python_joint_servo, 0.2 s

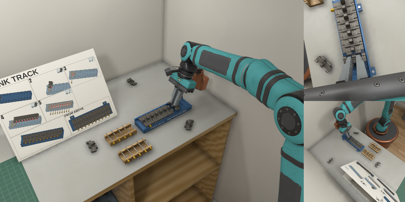R joints -3 11 97 22 79 70, 734 114 59, -11 36 -93, 95 30 0, 11. Camera -109 496 824, 73 -24 -64, -32 -95 0
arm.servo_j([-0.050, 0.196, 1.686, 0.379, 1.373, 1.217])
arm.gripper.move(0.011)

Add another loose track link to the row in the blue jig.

arm.servo_j([-0.053, 0.197, 1.697, 0.380, 1.360, 1.216])
arm.gripper.move(0.000)
